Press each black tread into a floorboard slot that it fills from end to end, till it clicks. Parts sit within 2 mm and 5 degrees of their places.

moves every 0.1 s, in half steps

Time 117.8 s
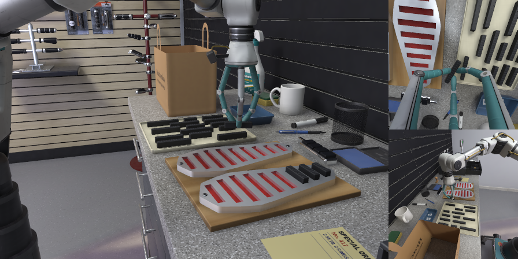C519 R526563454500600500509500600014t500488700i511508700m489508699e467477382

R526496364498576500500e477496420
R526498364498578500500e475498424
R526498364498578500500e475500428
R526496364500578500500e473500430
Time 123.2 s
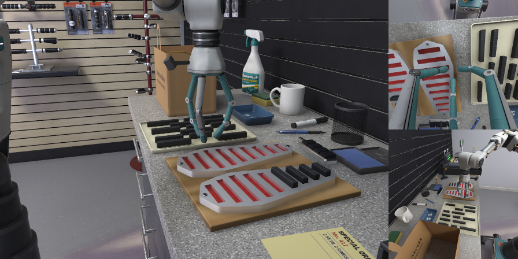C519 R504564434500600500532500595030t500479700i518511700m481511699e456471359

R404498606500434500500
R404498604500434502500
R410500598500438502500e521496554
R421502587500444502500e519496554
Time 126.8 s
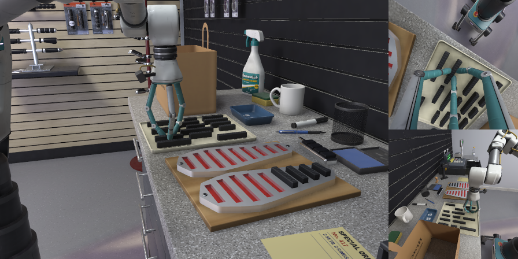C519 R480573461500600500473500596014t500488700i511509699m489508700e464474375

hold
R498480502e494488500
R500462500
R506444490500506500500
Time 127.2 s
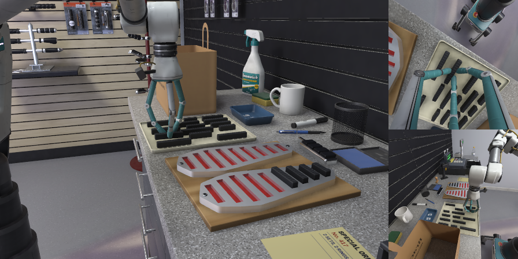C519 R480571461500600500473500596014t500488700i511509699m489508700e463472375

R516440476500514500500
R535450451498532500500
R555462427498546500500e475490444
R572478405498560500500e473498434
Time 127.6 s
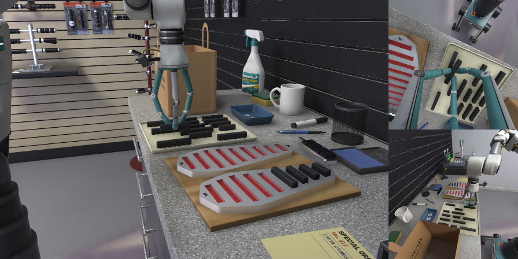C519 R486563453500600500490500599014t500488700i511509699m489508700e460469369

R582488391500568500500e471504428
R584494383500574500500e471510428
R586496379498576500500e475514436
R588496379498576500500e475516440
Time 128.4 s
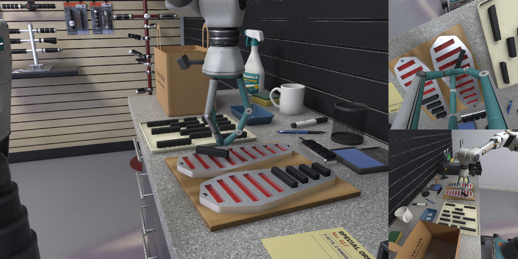C519 R513562417500600500564500577000t500496697i507503697m494503698e452472351

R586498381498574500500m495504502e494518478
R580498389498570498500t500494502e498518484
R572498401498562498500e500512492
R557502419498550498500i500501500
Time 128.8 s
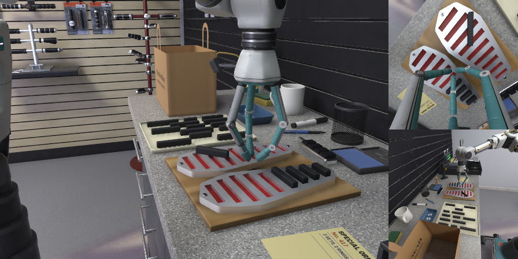C519 R525562401499600500586501551012t500489699i511506700m489506699e451474348

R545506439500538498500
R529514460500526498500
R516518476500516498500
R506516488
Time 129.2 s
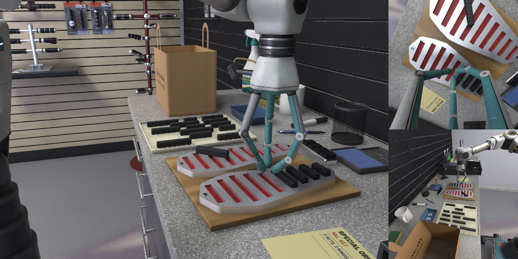C519 R531565392500600500594500535012t500489699i511506700m489507699e452476347

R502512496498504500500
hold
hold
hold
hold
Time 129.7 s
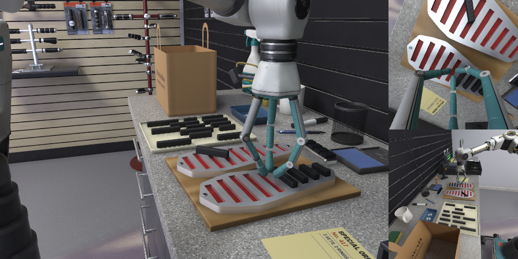C519 R532566392500600499594500534012t500489699i511506700m489507699e453477347

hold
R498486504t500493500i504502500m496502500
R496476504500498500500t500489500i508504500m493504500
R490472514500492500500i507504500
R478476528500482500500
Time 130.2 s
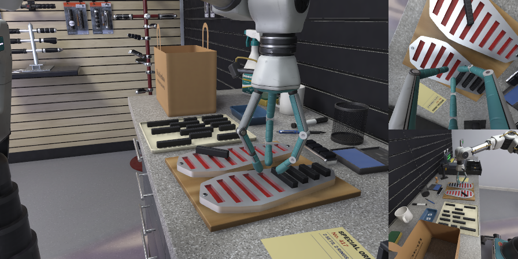C519 R531564392500600499594500535028t500479699i518510700m483510699e452476348

R457482553500466500500e496488502
R439488579500448500500e494486502
R422490603500434500500e498488506
R414494617502426500500e502490510
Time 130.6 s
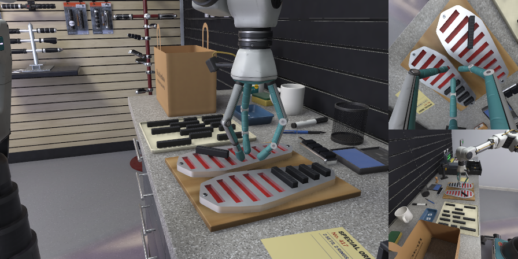C519 R524562402500600499583500555030t500478699i519511700m482510699e451474348

R414496615502426500500e506490516
R420500605502430500500
R433502587500444500500
R449504567500456502500
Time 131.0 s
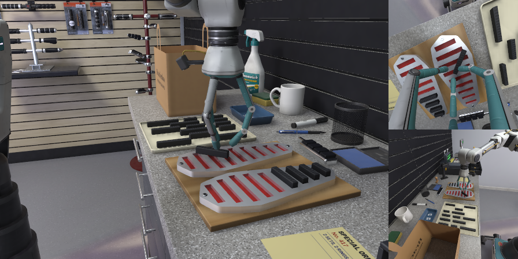C519 R512562419501600500557500582030t500478699i519511700m482510699e452472351

R465504543500472502500
R478506526502482502500
R488504514
hold
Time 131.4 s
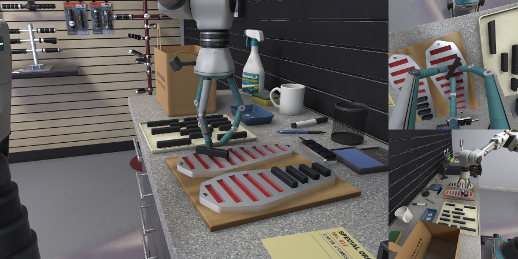C519 R507563425500600500546500589030t500478699i519511700m482510699e453472352

R496498504500498500500
hold
hold
R498498502
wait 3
R498508502500498500500
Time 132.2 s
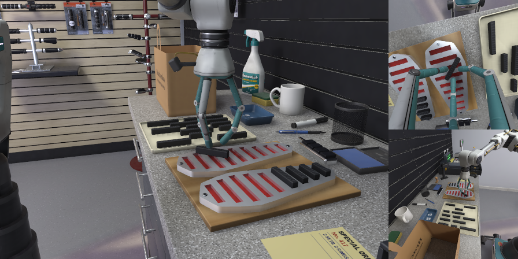C519 R507564425500600500545500589030t500478699i519511700m482510699e454473352

R496518504500494498500
R496524504
R496522504
R498516502
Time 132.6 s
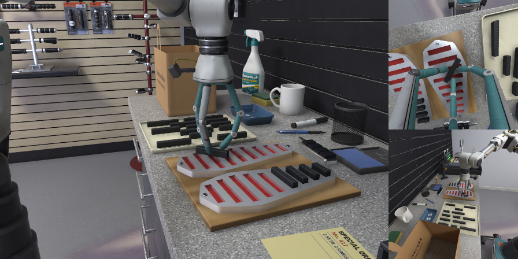C519 R507567425500600500543500590030t500478699i519511700m482510699e454474352

hold
R498504502
hold
hold
hold
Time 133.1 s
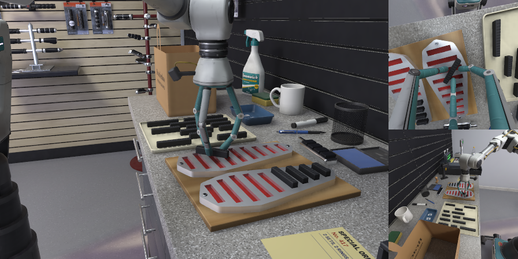C519 R507568425500600500543500590030t500478699i519511700m482510699e455475352

Rt500511500i493496500m507496500
hold
hold
Rt500506499i495497499m504497499
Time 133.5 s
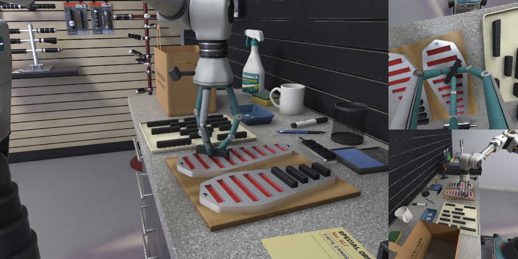C519 R507568425500600500543500590018t500486700i514509700m487509700e455475352

Rt500509498i493495498m505495499
Rt500512497i492493497m506493498
Rt500514497i492491497m507492498
Rt500515496i492489496m508490497
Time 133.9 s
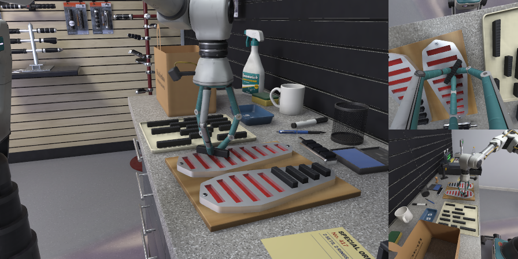C519 R507568425500600500543500590015t500488701i511509700m488508700e455475352

Rt500516494i492487495m509489496
hold
hold
hold
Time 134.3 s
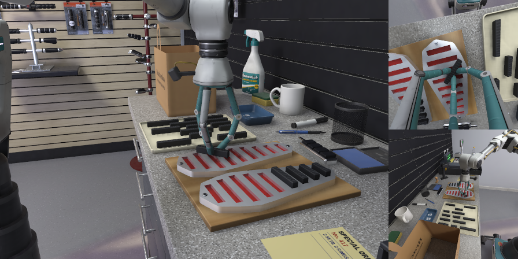C519 R507568425500600500543500590014t500488700i511508700m488508700e455475352

R498478502e496490502
R498462500
R504458492500506500500
R510470482500514500500
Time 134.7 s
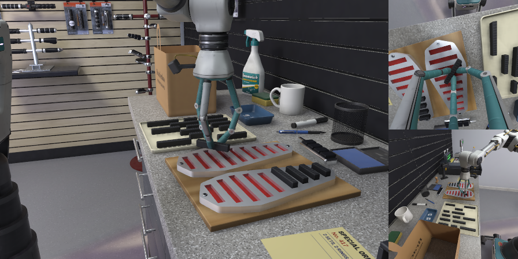C519 R508564424500600500544500590014t500488700i511508700m488508700e454473352

R529482460500528500500
R543490441500542500500
R555494423498552500500e492510480
R564496411498560500500e492508482
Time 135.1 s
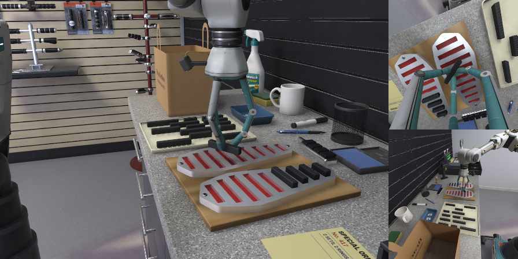C519 R514563415500600500562500578014t500488700i511508700m488508700e452473350

R568496407498564500500e494508486
R570496407500566500500e496510488
R564498411500562500500
R557498419498554498500
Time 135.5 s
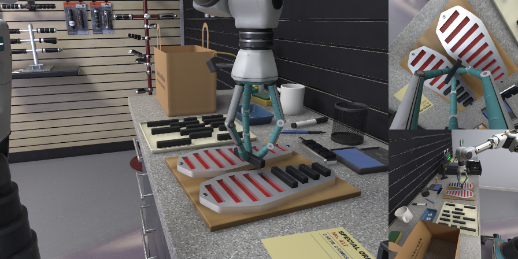C519 R525563401500600500585500553014t500488700i511508700m488508700e451474348

R545502435498544498500
R535506451498534498500
R523512468498522498500
R512518482498514498500
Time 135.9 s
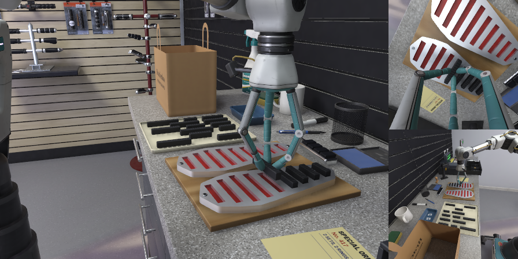C519 R531564393500600500593500537014t500488700i511508700m488508700e452476347

R504518492
R500512498
R498506500
R498500502500500500500
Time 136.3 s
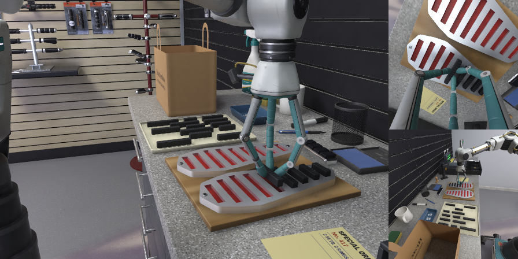C519 R532566392501600499594500535014t500488700i511508700m488508700e452477347

hold
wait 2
R502500500498502500500
R506504498
R506510498e512522502
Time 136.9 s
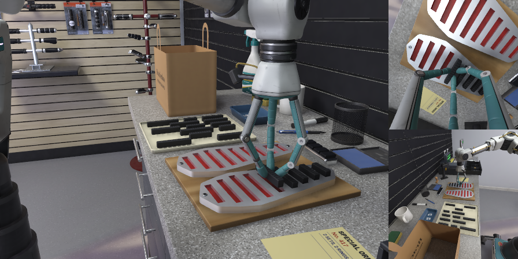C519 R532567392500600499594500534014t500487700i511508700m488508700e453478348

R504512498498502500500e508526496
R500510500
R498508500
hold
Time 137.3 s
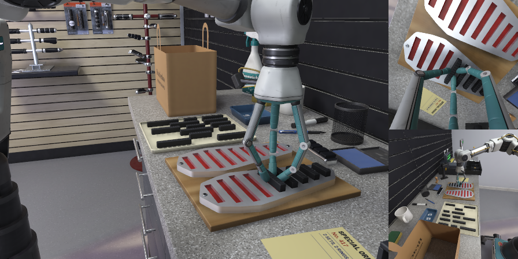C519 R533569391500600498594501533014t500487700i511508700m488508700e454480347

hold
hold
hold
R498496502t500501499i500499500m500499499
Rt500501500m500499500
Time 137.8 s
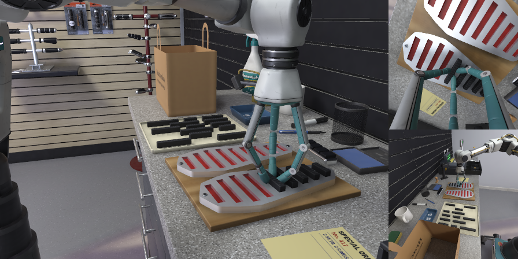C519 R533569391500600498594500533015t500487700i511508700m488508700e454481347

R500496502t500501500i501500500m499500500
Rt500500499i501500500m499500500
R498496502t500499500i501501500m498501500
R498492502t500498500i502501500
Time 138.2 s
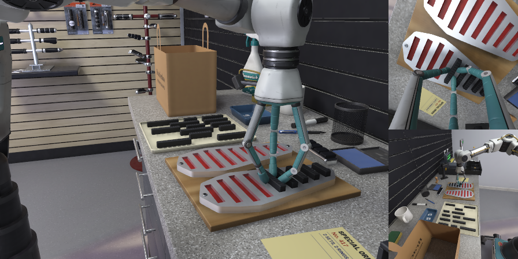C519 R533569391500600498594501533019t500485700i513509700m487509700e454481347

R498482502t500494500i505502500m495502500
R496470504500498498500t500493499i506502499m495502499
R490468512500492498500t500495499i504501499m496501499
R480472526500484500500t500499499
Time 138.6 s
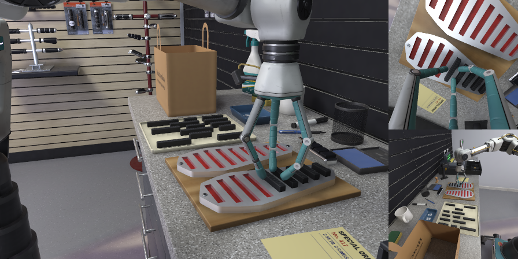C519 R533566392501600498594500534031t500478700i518511699m482511700e453480347

R461482547500470500500
R443488569500454502500
R426492589500440500500e496488502
R416492601500430502500
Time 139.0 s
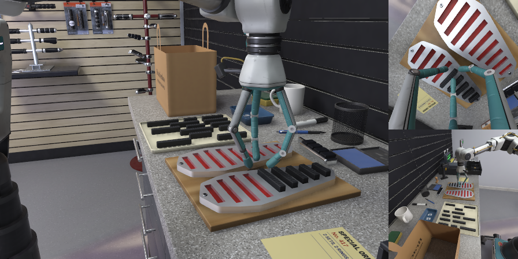C519 R526564400501600498585500553031t500478699i519511699m481511699e452478347

R412496607500426502500
R410498608502424502500
R410498608502424502500e510492520
R410498608502424502500e514492526
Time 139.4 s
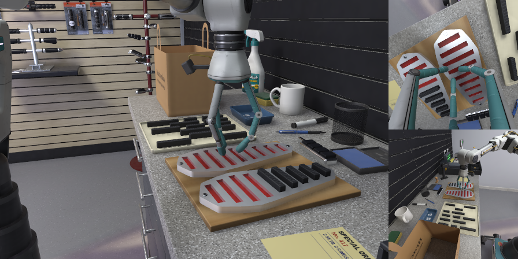C519 R513564417501600499557501582031t500478699i519511699m481511699e453476349

R410496610502424502500e515488532
R410496610502424502500
R410498608500424502500
R410498608500426502500
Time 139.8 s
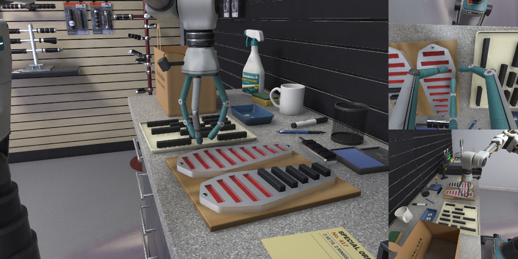C519 R501564432501600499525500597031t500478699i519511699m481511699e456474355

R416500601500430502500e523494550
R424504591502438502500
R439508573502448500500
R453516557502460500500
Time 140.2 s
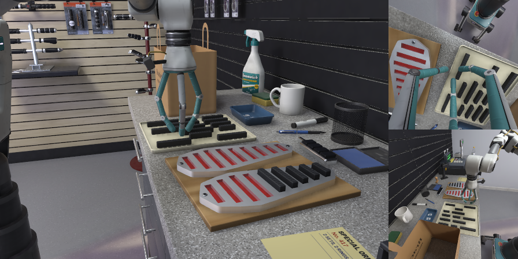C519 R487565448500600499485501599031t500478699i519511699m481511699e460473363

R469520537502474500500
R480522524500484502500
R488518512
hold
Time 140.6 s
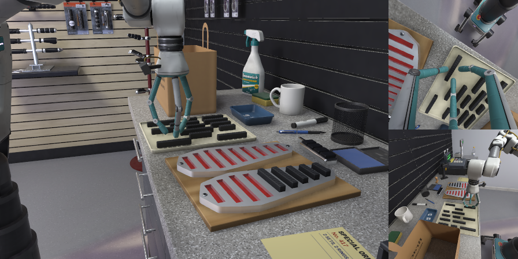C519 R484568453500600500473500596031t500478699i519511699m481511699e462475367

R496504504
hold
R498500502
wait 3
R498508502
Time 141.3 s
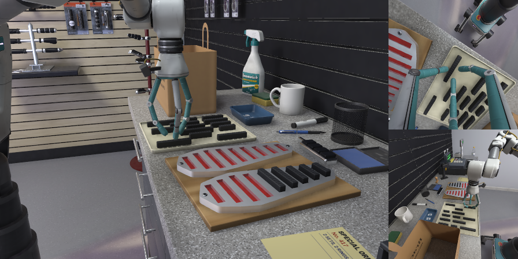C519 R483569453500600500473500596031t500478699i519511699m481511699e462475367

R496518502
R496524502
R498524502
R498516502
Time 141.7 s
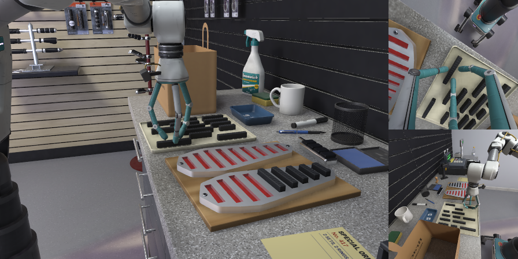C519 R483572453500600500473500596031t500478699i519511699m481511699e463477367

R498510502e500502496
hold
hold
hold
